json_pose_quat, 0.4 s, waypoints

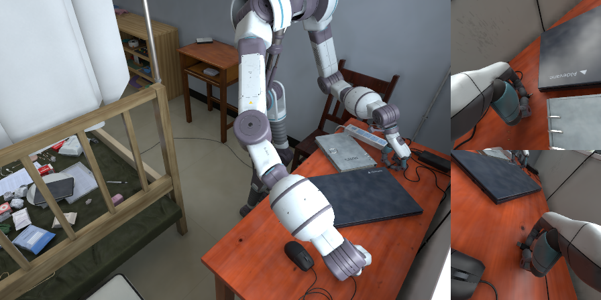R 694 -520 407, 0 0 -100, 30 95 0, 2, tips 24 42 133, 27 73 135, 9 54 84. L 610 98 406, 0 0 -100, -99 16 0, 0, tips 25 -46 132, 27 -70 134, 8 -55 79. Base. Camera 728 -1124 1323, -53 55 -64, 72 69 -1
{"right": {"position": [0.694, -0.520, 0.407], "rotation": [0.001, -0.152, -0.988, 0.001], "gripper": 0.002, "thumb": [0.024, 0.042, 0.133], "index": [0.027, 0.073, 0.135], "middle": [0.009, 0.054, 0.084]}, "left": {"position": [0.610, 0.098, 0.406], "rotation": [0.003, -0.650, 0.760, 0.000], "gripper": 0.000, "thumb": [0.025, -0.046, 0.132], "index": [0.027, -0.070, 0.134], "middle": [0.008, -0.055, 0.079]}, "base": [0.000, 0.000, 0.000]}

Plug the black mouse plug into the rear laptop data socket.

{"right": {"position": [0.689, -0.518, 0.431], "rotation": [0.004, -0.152, -0.988, -0.001], "gripper": 0.000, "thumb": [0.025, 0.050, 0.130], "index": [0.028, 0.065, 0.132], "middle": [0.009, 0.054, 0.080]}, "left": {"position": [0.621, 0.092, 0.430], "rotation": [-0.001, -0.646, 0.764, 0.003], "thumb": [0.025, -0.053, 0.129], "index": [0.028, -0.063, 0.132], "middle": [0.008, -0.055, 0.080]}, "base": [-0.001, 0.000, 0.000]}
